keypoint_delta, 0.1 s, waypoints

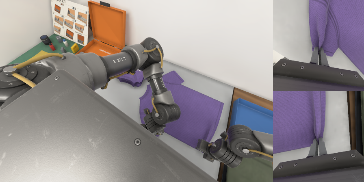R 344 697 66, 9 98 15, 87 -1 -49, 7. L 74 698 143, 0 100 -1, 100 0 4, 5. Base. Camera 712, 0 86 52, 100 0 0

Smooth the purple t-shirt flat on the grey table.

R500502501495500501503500497 L501502500504500502495500501 B500500500
